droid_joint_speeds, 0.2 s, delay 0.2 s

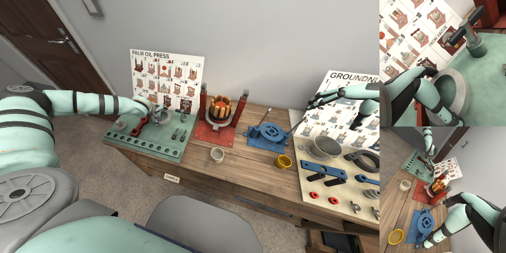R joints 56 81 -25 111 132 -87 9, 466 -254 293, -1 0 -100, 50 87 0, 81, tips 13 -10 103, 18 89 104, 3 90 105. L joints 67 78 -87 105 49 -44 86, 524 335 29, -1 0 -100, -100 0 1, 81, tips 12 17 99, 18 -97 99, 3 -97 101. Torso joints 217. Base. Head 18 46. Camera 150 25 569, 54 21 -81, 30 -95 -5

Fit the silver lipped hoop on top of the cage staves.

[0.00, 0.00, 0.00, 0.00, 0.00, 0.00, 0.00, 0.00, 0.000, 0.000, 0.000, 0.000, 0.000, 0.000, 0.000, 0.000, 0.000, 0.17, 0.18, 0.03, 0.24, 0.26, -0.17, -0.06, 0.00, 0.000, 0.000, 0.000, 0.000, 0.000, 0.000, 0.000, 0.000, 0.000, 0.000, 0.000, 0.000, 0.00, 0.00, 0.00]
